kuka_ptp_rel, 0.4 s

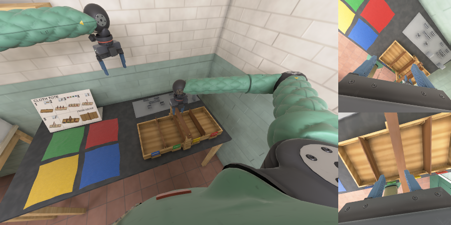R joints 72 61 -90 123 73 -82 65, 616 -271 273, 0 0 -100, -2 -100 0, 52. L joints 104 31 -95 99 -78 91 -84, 775 40 568, -1 0 -100, 48 -88 -1, 95. Torso joints 927. Base. Head -20 48. Camera 140 -31 864, 62 -23 -75, -34 -94 0

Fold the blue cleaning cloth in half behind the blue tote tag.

R: PTP_REL {A1 -0.01, A2 -5.91, A3 -0.42, A4 1.43, A5 -1.10, A6 -1.79, A7 7.17}
L: PTP_REL {A1 -1.60, A2 3.78, A3 -2.58, A4 3.77, A5 -2.80, A6 -2.78, A7 15.17}
L: GRIP(89.0)
SET_torso({t1 -1.2})
